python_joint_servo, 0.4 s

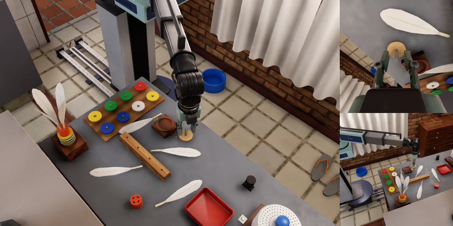R joints 33 88 147 147 0 -88 -3, 685 -406 48, 0 0 -100, -50 -87 0, 36. Torso joints 693. Base. Camera 1089 -887 915, -45 44 -78, 70 72 1
arm.servo_j([0.569, 1.534, 0.147, 0.147, 0.000, -1.537, -0.045])
arm.gripper.move(0.036)
torso.move(0.693)
base.move(0.000, 0.000, 0.000)

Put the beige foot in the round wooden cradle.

arm.servo_j([0.571, 1.517, 0.148, 0.148, 0.005, -1.519, -0.047])
